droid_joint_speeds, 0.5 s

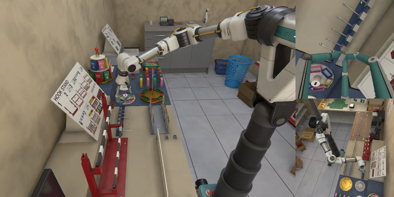R joints 62 51 -83 74 71 -63 27, 661 -435 107, 17 -1 -98, 98 0 17, 6, tips 0 -18 198, 3 3 199, -5 3 199. Torso joints 523. Base. Camera 531 526 760, -5 -83 -55, -100 6 0

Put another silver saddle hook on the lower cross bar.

[0.05, -0.03, -0.02, 0.58, -0.20, -0.26, 0.60, 0.90, 0.000, 0.000, 0.000, 0.000, 0.000, 0.000, 0.000, 0.000, 0.000, 0.001, 0.000, 0.000, 0.000]
